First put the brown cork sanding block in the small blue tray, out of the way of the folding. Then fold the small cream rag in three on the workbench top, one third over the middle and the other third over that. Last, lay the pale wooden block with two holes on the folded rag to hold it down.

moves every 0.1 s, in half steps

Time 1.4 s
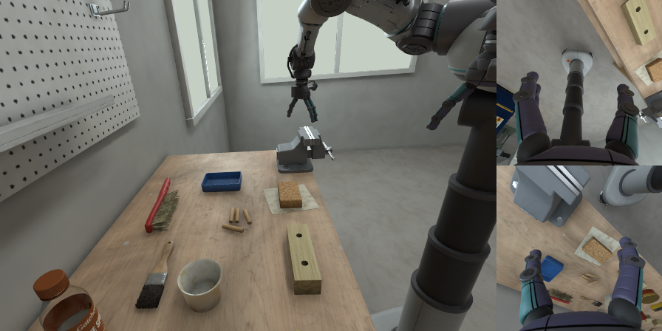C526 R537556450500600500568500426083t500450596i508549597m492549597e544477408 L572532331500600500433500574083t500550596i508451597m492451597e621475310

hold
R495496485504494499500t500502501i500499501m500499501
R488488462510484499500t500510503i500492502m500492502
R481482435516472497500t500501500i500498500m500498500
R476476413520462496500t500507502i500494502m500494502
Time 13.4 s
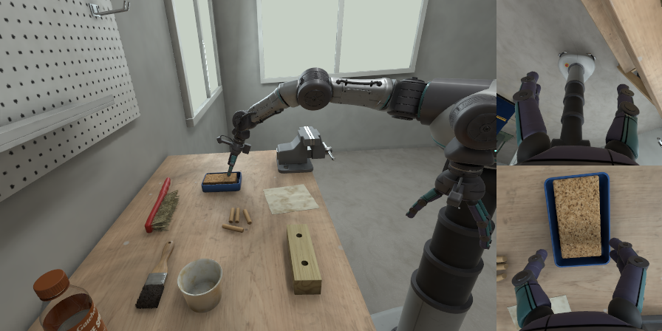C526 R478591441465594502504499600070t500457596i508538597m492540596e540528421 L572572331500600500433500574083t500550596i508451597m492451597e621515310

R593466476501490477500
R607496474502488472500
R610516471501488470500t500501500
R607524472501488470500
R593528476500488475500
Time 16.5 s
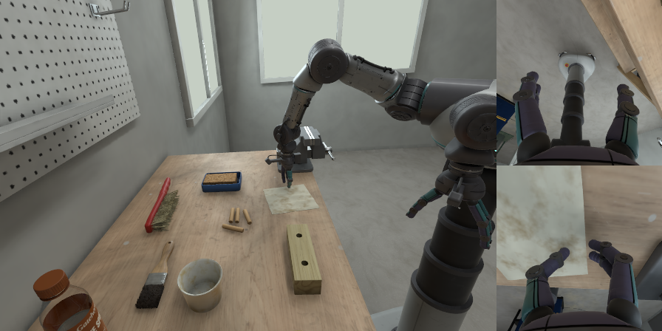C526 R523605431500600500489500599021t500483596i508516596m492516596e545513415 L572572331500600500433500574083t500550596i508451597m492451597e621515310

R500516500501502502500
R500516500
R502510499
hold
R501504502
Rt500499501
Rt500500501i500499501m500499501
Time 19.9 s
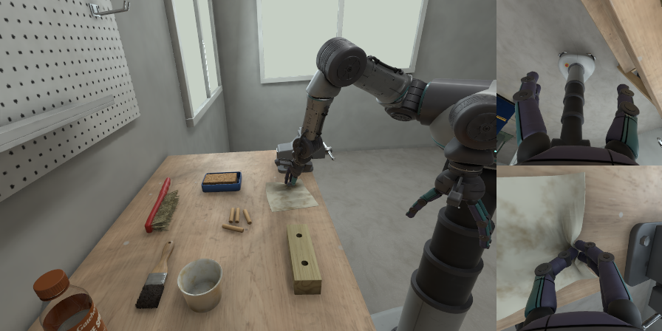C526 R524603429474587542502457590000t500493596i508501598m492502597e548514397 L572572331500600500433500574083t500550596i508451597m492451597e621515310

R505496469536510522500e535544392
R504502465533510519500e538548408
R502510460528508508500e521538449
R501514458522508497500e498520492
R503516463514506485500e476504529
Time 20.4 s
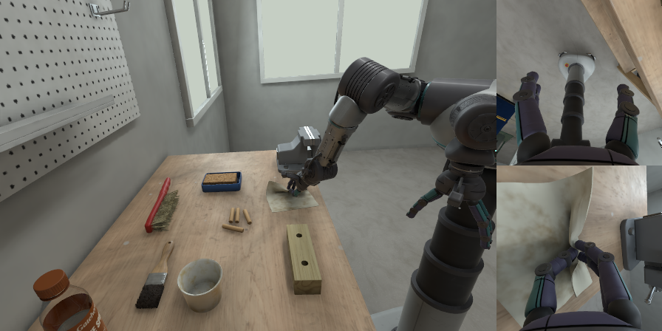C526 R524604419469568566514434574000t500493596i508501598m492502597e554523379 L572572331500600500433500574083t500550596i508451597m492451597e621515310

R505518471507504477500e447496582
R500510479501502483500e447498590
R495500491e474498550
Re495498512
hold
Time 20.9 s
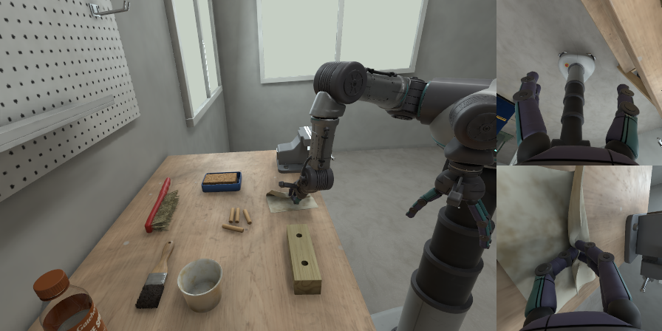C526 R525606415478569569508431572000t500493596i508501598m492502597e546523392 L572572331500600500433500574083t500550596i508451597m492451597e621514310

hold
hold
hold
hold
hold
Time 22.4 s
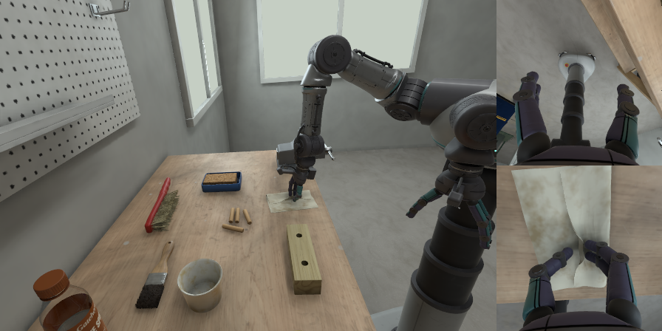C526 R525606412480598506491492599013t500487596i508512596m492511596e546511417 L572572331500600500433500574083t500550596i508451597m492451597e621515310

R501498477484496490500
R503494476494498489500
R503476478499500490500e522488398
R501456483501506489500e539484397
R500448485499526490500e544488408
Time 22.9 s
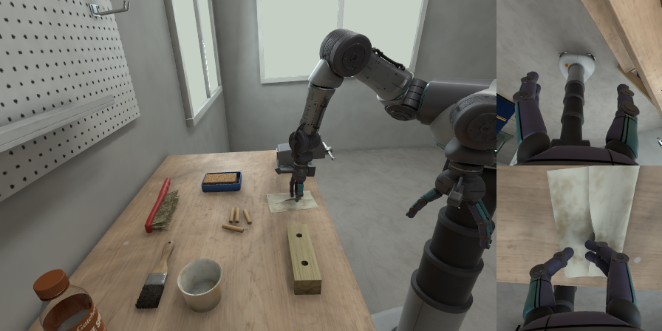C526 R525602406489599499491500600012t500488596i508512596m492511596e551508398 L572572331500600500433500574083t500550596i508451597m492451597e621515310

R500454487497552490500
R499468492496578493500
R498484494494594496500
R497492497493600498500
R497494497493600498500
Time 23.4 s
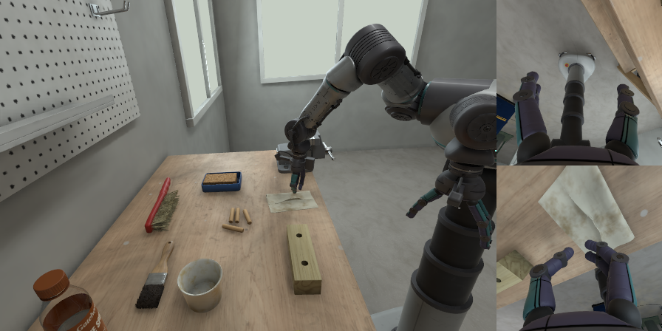C526 R525594404495600500557503582012t500488596i508512596m492511596e558510383 L572572331500600500433500574083t500550596i508451597m492451597e621515310

R497496497495602497500
R497498497495602497500
R497498497497602497500
R499498496497602497500
R499500496497600499500
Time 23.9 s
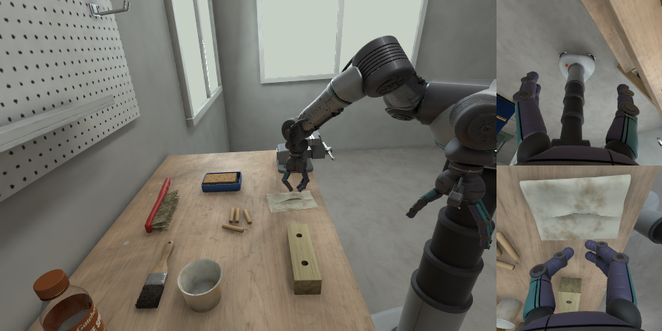C526 R524594403497600500600503503012t500488596i508512596m492511596e560516377 L572572331500600500433500574083t500550596i508451597m492451597e621515310

R497500497497600499500
R497502497497602497500
R497502497497602497500
R497504497499598498500
R497504497499592498500
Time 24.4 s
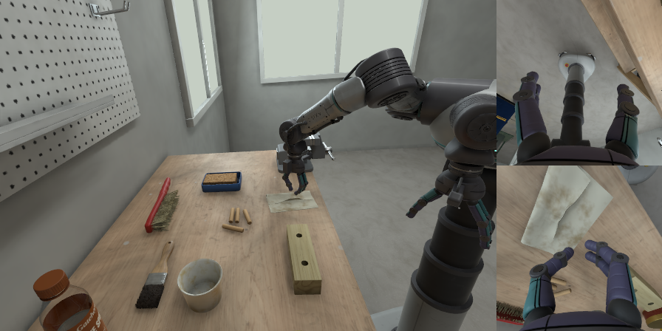C526 R523594402499600500564501423012t500488596i508512596m492511596e560521374 L572572331500600500433500574083t500550596i508451597m492451597e621515310

R499504496499580498500
R499504498500566500500
R499502498500550500500
R499500498500536500500
R500500500500520500500
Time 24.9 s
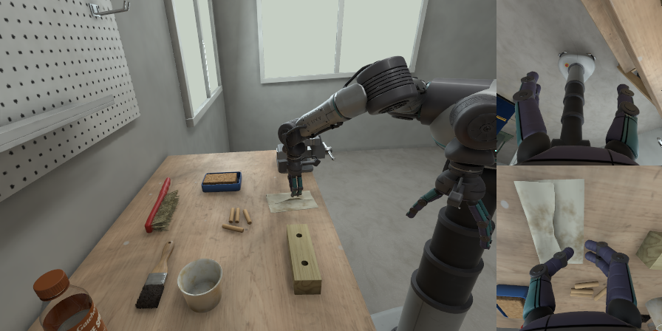C526 R523595402500600500513500401012t500488596i508512596m492511596e561523372 L572572331500600500433500574083t500550596i508451597m492451597e621515310

hold
hold
hold
R483518499500502500500t500495500i500504500m500504500
R466536500498504501500
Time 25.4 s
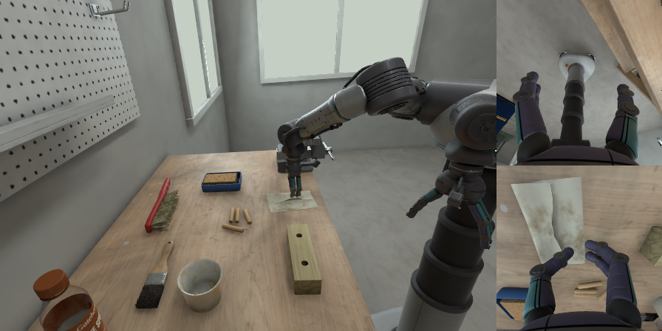C526 R522596402500600500510500400013t500488596i508512596m492512596e559525373 L572572331500600500433500574083t500550596i508451597m492451597e621515310

R460542500498504501500m500504500
R462538500500504500500
R472532498500504500500
R483524499
R492520501
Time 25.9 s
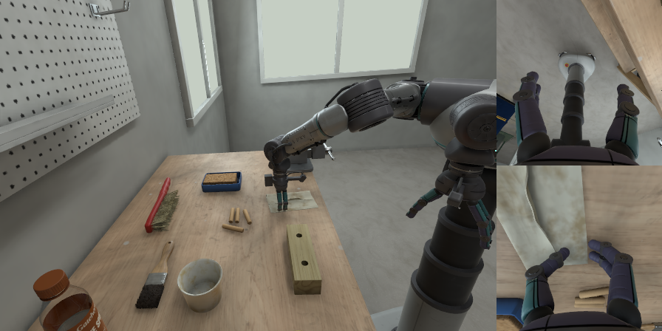C526 R513606401500600499506499400021t500483596i508516596m492516596e553533377 L572572331500600500433500574083t500550596i508451597m492451597e621515310

R498518501
R502510499
R502506499t500500501
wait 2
Rt500502501i500498501m500498501
Rt500504501i500496501m500496501
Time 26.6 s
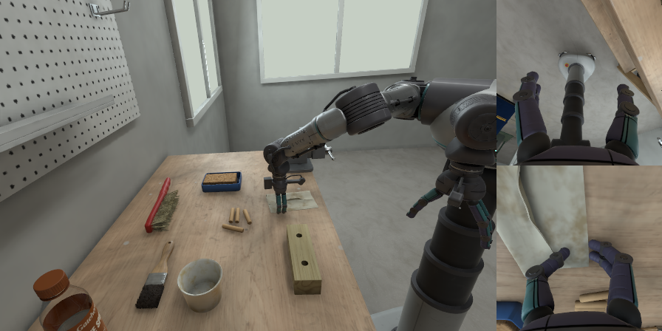C526 R513608401500600500506500400021t500484596i508515597m492515597e553535377 L572572331500600500433500574083t500550596i508451597m492451597e621515310

Rm500496500
Rt500505500i500495500m500494500
Rt500505500i500494500m500494500
Rt500505500m500495500
Rt500505500i500494500m500494500
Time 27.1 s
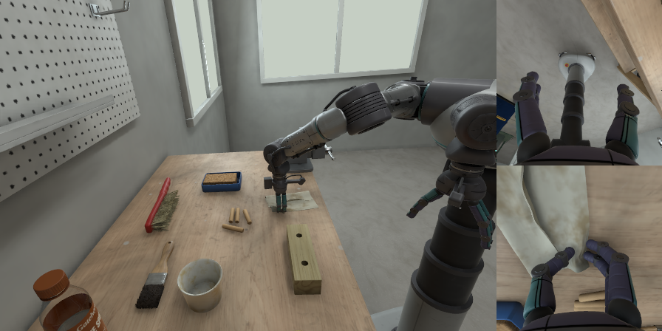C526 R513607401500600499506499400010t500490596i508513597m492509597e553534377 L572572331500600500433500574083t500550596i508451597m492451597e621515310

Rt500505500i500494500m500494500
Rt500505500i500493499m500494499
Rt500505500m500494499
Rt500505500i500493499m500494499
Rt500499500i500495500m500494500
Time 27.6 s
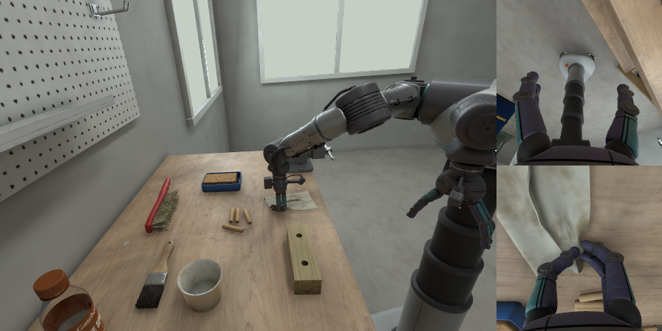C526 R513607401500600499506499400000t500495596i508508597m492505597e553534377 L572572331500600500433500574083t500550596i508451597m492451597e621515310

Rt500499500i500495500
Ri500494500m500493499
Ri500493499
Ri500493499
Ri500493499
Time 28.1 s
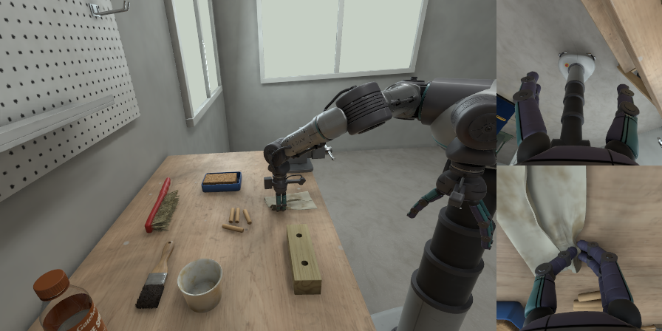C526 R513607401500600499506499400000t500492597i508503598m492502598e553534377 L572572331500600500433500574083t500550596i508451597m492451597e621515310

Rt500505498i500496498m500494498
Rt500508497i500494497m500492497
hold
R502502506492502496500
R500492506475502493500
R499482509462500491500
R501476508457500491500
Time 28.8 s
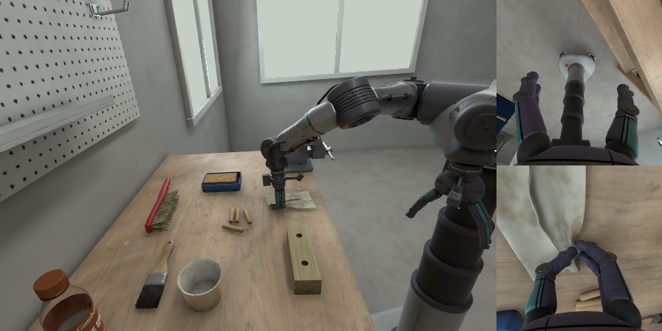C526 R513606402504599484505483402000t500492597i508502597m492502598e549531383 L572572331500600500433500574083t500550596i508451597m492451597e621515310

R500478513455502489500m500492496
R499484523455504489500 L500500500
R498490532455504491500
R499496536458502493500
R498502540462502493500
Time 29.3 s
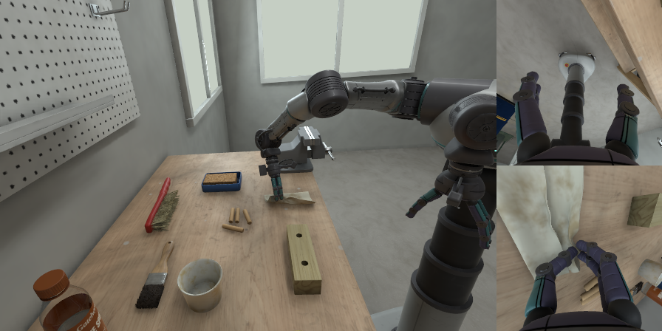C526 R513602408511583446500445416000t500492597i508502597m492502598e541531402 L572572331500600500433500574083t500550596i508451597m492451597e621515310

R498510547467504496500
R498516547475502500500
R499520542487502504500
R501516529496500506500
R500508515499500504500
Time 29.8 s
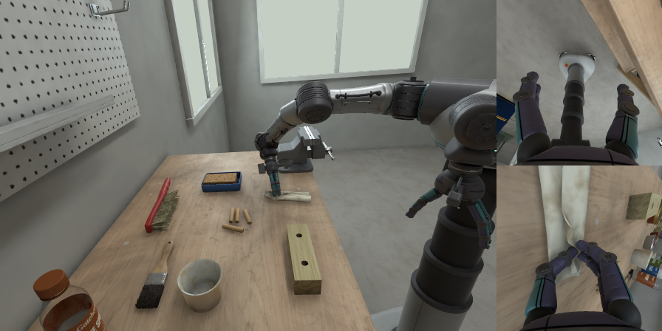C526 R512605418509572431499431428000t500492597i508502597m492502598e538539418 L572572331500600500433500574083t500550596i508451597m492451597e621515310

hold
hold
hold
R502496499502500499500t500507497i500496498m500494497
R501494497508502499500t500502498i500501499m500500498
R499494498528512504500t500497499i500507499m500507498
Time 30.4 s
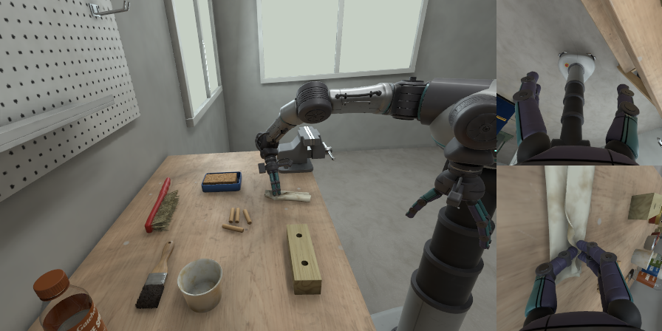C526 R512605418509573432499432426000t500492596i508503597m492502598e538538417 L572572331500600500433500574083t500550596i508451597m492451597e621515310

R497496499549520508500t500495500i500509500m500509499
R497496499561524506500t500495500i500508500m500509499
R496500501562526503500m500506500
R496502506561522499500t500499500i500502500
R495502510554516493500m500501500
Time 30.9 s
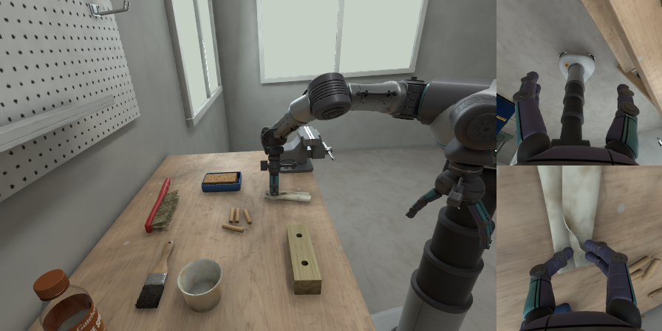C526 R511605419496597477483477404013t500488596i508511597m492512596e543532395 L572572331500600500433500574083t500550596i508451597m492451597e621515310

R497502516542508493500
R501504523528502495500
R505502528516500497500
R509494527
R516472518
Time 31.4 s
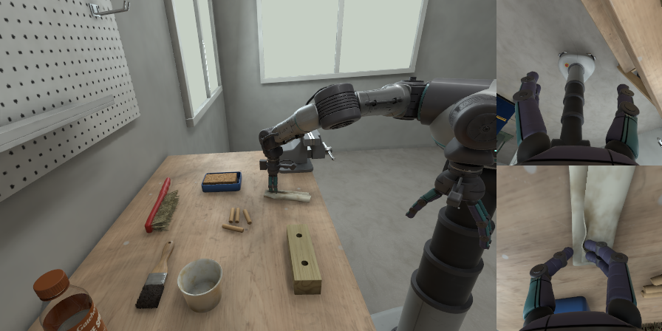C526 R512606426500600501479501402013t500488596i508511597m492512596e544535390 L572572331500600500433500574083t500550596i508451597m492451597e621515310

R526450502
R542440474
R558442452
R560454445
R554468447
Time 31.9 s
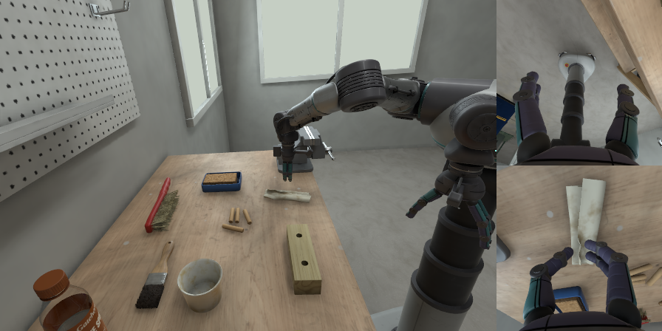C526 R523592418500600500479500402013t500488596i508511597m492512596e554523380 L572572331500600500433500574083t500550596i508451597m492451597e621515310

R541478457
R528484470
R516492484
hold
hold
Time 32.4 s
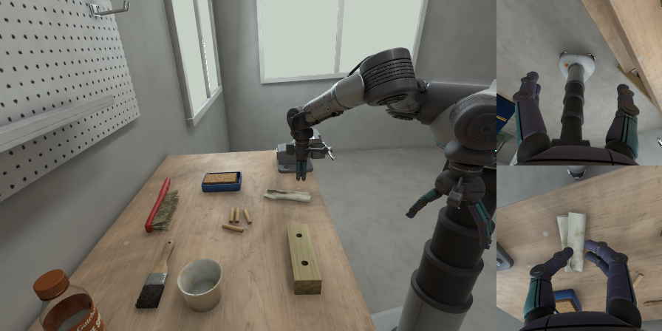C526 R530589411500600500479500402013t500488596i508511597m492512596e561520373 L572572331500600500433500574083t500550596i508451597m492451597e621515310

hold
R495496478498482501500t500496500i500504500m500504500
R490494455496460501500t500493500i500507500m500507500
R487492433496440501500t500490500i500510500m500510500e523474495
R485490419494428502500t500489500i500512500m500511500e522452510
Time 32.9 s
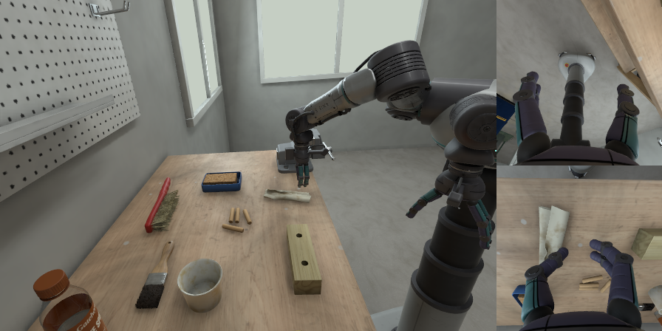C526 R528588401500600498512498401027t500480596i508518597m492519597e564517372 L572572331500600500433500574083t500550596i508451597m492451597e621515310

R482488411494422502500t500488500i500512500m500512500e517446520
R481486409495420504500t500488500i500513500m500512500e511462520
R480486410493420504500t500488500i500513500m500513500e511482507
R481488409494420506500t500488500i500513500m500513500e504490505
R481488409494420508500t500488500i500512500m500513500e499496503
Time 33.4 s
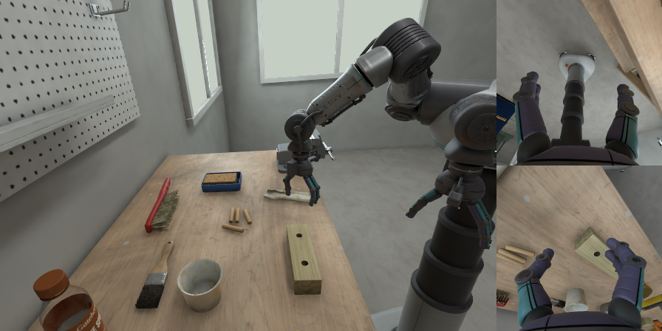C526 R523584376499600492576495435062t500463596i508537597m492537597e568509375 L572572331500600500433500574083t500550596i508451597m492451597e621515310

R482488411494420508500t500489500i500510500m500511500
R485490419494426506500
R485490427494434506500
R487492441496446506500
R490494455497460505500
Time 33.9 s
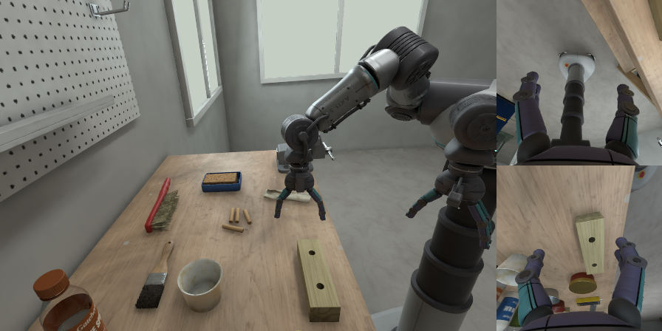C526 R518582357500599487599499490080t500454596i508545597m492546597e566512374 L572572331500600500433500574083t500550596i508451597m492451597e621515310

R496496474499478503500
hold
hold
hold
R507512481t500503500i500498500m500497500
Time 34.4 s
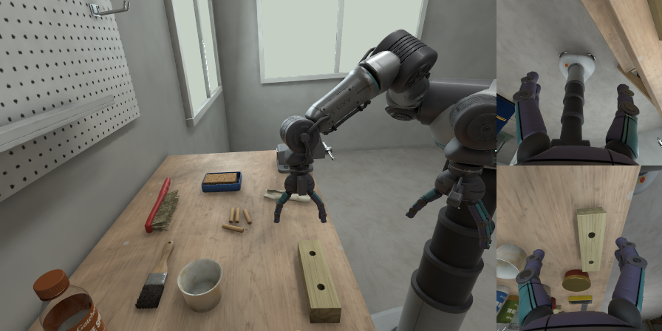C526 R518582355500599487600500496080t500454596i508545597m492546597e566513373 L572572331500600500433500574083t500550596i508451597m492451597e621515310

R514524458498500501500t500505500i500496500m500495500
R521534441498498501500
R522538438t500504500i500496500m500496500
R519540448i500497500m500497500
R512542465t500501500i500501500m500499500
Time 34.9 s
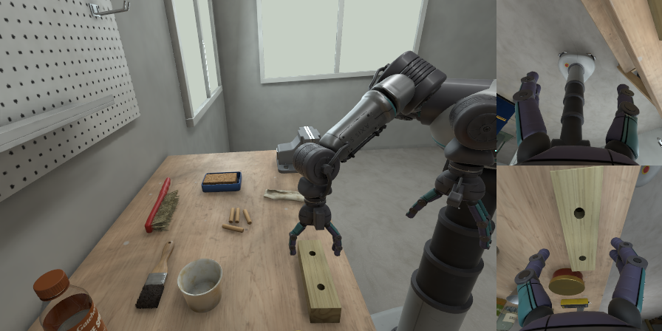C526 R523592341500599486600500497068t500460596i508540597m492539597e568522368 L572572331500600500433500574083t500550596i508451597m492451597e621515310

R506546479t500503501i500497501m500496501
R503548489500498500500t500499500i500500499m500499500
R500542494t500499500i500501500
R499534496t500504500i500498500m500497500
R499518498t500500499i500500499m500501499
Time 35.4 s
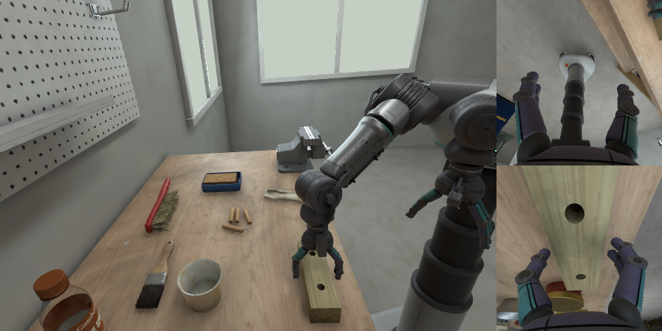C526 R523602338500599486600500498065t500462597i508539597m492537597e566531366 L572572331500600500433500574083t500550596i508451597m492451597e621515310

R500506500t500502500i500498500m500499500
Rt500499500m500502500
Rt500499500
Rt500500499i500499500m500498500
Rt500504500i500496500m500496500
Rt500505500
Ri500496500m500495500
Ri500496500m500495500
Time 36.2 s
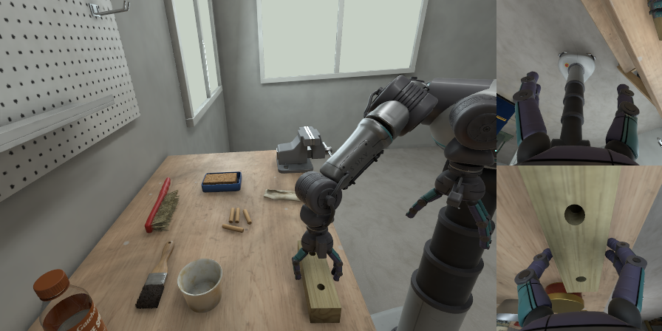C526 R523603338500599486600500498058t500465596i508535597m492534597e565531366 L572572331500600500433500574083t500550596i508451597m492451597e621515310

Ri500496500
Rt500502500i500496500m500495500
Rt500503500i500496500m500495500
Rt500503500i500496500m500495500
Rt500503500i500495500m500500499
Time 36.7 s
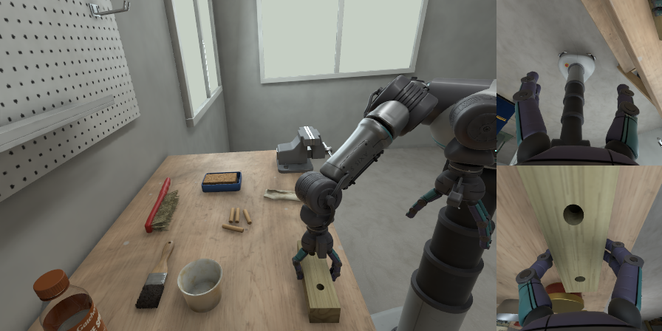C526 R523603338500599486600500498049t500468596i508528597m492528597e566531366 L572572331500600500433500574083t500550596i508451597m492451597e621515310

Rt500503500i500495500m500501500
Rt500499500i500495500
Rt500506500m500494500
Rt500515498i500489498m500487498
R500494500t500523495i500485497m500483497
R501470502t500521496i500485497
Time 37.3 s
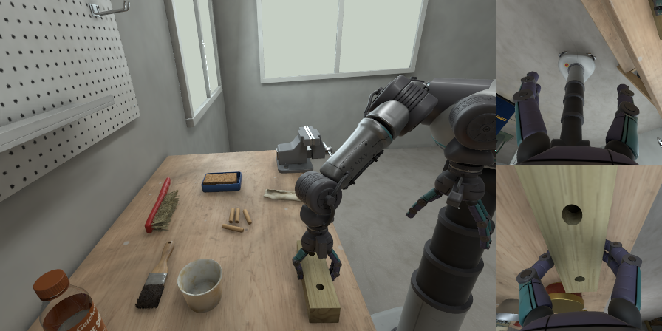C526 R523602338500599486600500498045t500470596i508527597m492526597e566531366 L572572331500600500433500574083t500550596i508451597m492451597e621515310

R502446506501504502500t500522495i500483496m500483497e512456505
R499440523501518502500e508442512
R498448547500532500500e508436518
R496468566500548500500e508446518
R496488579500560500500e501454523
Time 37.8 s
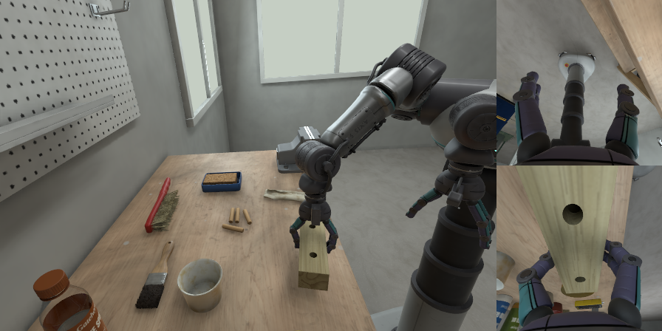C526 R523590347496599487597500476045t500470596i508527597m492526597e568517369 L572572331500600500433500574083t500550596i508451597m492451597e621515310

R496498585500564500500e495462525
R496500585500564500500
R494500586500564500500
R495500588500564500500
R495500588500564500500
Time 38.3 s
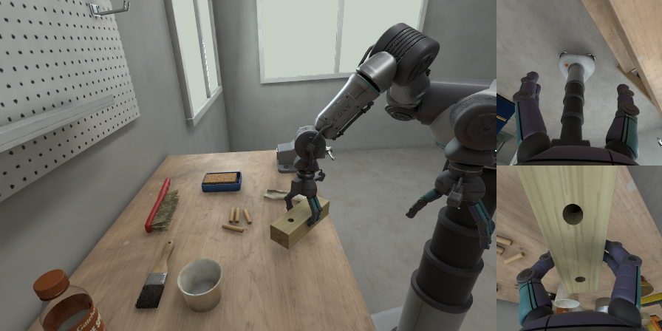C526 R521590370489599491567500426045t500470596i508527597m492526597e566510375 L572572331500600500433500574083t500550596i508451597m492451597e621515310

R496500585500564500500
R496500585500564500500
R494500586500564500500
R494500586500564500500
R496502585502564499500
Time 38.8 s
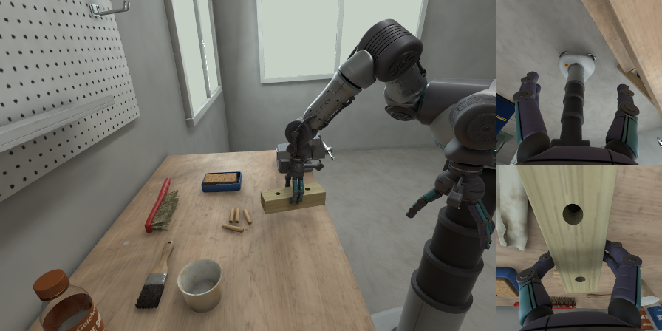C526 R519591393486599498513500401045t500470596i508527597m492526597e562508380 L572572331500600500433500574083t500550596i508451597m492451597e621515310

R496502581502562499500
R497502575500556500500
R500512565500540500500
R505522555500524500500
R507526542500510500500
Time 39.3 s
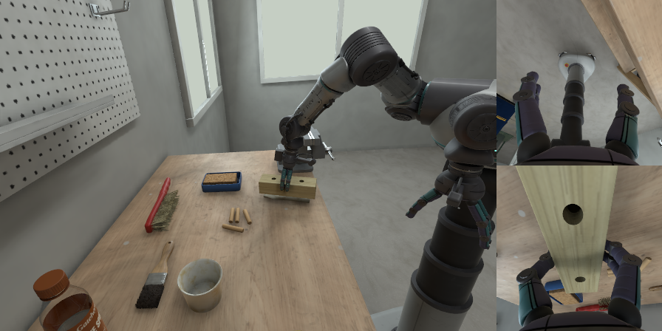C526 R519594412487599505471500404045t500470596i508527597m492526597e555511386 L572572331500600500433500574083t500550596i508451597m492451597e621515310

R507526529
R508522518
R507518515
R506516513
R504516511
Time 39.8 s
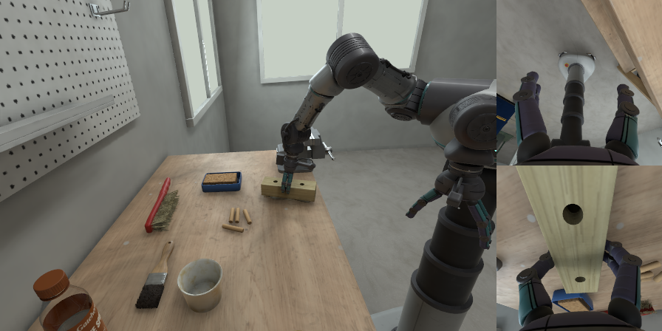C526 R521600417487599504470500405045t500470596i508527597m492526597e551513392 L572572331500600500433500574083t500550596i508451597m492451597e621515310

R502510508
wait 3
Rt500511499i500491499m500491499
Rt500501500i500499500m500499500
Rt500499500i500501500m500501500
hold
Rt500499500i500501500m500501500
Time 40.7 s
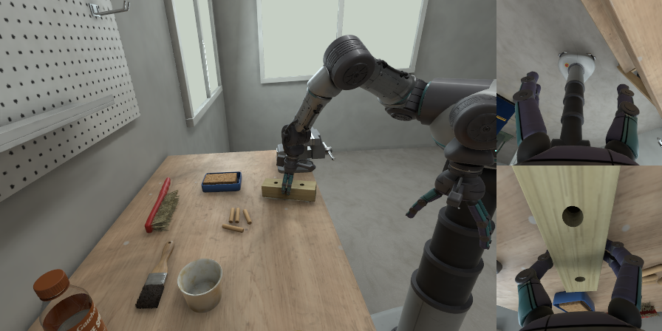C526 R521601418487599505470500405050t500468596i508529597m492528597e550513393 L572572331500600500433500574083t500550596i508451597m492451597e621515310

Ri500501500m500501500
Rt500496500i500505500m500505500
Rt500493500i500508500m500508500
Rt500495500i500507500
Rt500498500
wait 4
